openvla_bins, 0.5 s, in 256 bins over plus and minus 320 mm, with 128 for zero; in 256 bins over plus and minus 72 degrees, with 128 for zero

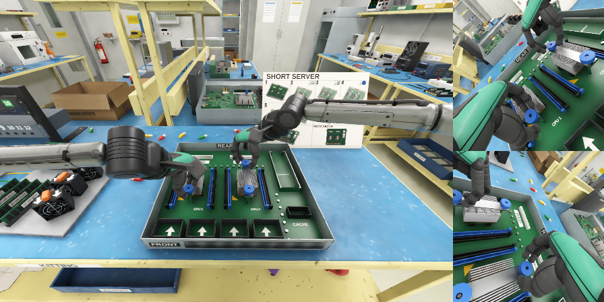R 58 33 528, 1 79 61, -70 -42 57, 30, tips 15 24 124, 24 69 125, 6 69 125, -10 41 61, -22 40 55. L -100 96 445, 2 79 62, -27 60 -76, 30, tips 16 -24 124, 23 -69 125, 6 -69 125, -10 -40 61, -22 -40 54. Base. Camera 432, 0 -79 -61

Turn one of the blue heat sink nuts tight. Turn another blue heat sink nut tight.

129 129 127 128 58 74 80 128 128 128 128 128 128 128 128 128 128 128 129 128 128 129 128 129 128 126 58 74 79 128 128 128 128 128 128 128 128 128 128 128 129 128 128 129 128 128 128
